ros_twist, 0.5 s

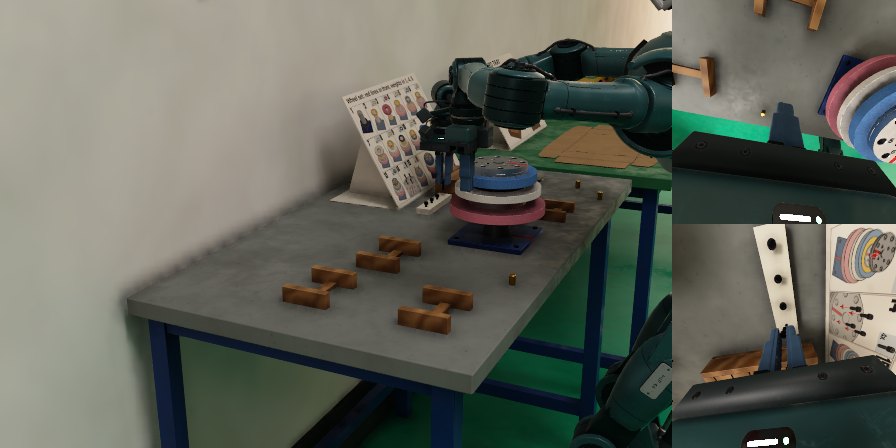R 599 -173 59, 1 0 -100, 100 5 1, 9. L 390 232 172, 0 1 -100, 0 -100 -1, 0. Base. Camera -166 1730 620, 47 -83 -31, -88 -48 -3

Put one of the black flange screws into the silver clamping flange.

right_twist: {linear: {x: -0.067, y: 0.072, z: 0.131}, angular: {x: -0.01, y: 0.00, z: 1.17}}
right_gripper: {position: 0.000}
left_twist: {linear: {x: 0.000, y: 0.000, z: 0.000}, angular: {x: 0.00, y: 0.00, z: 0.00}}
left_gripper: {position: 0.001}
cmd_vel: {linear: {x: 0.000, y: 0.000}, angular: {z: 0.000}}
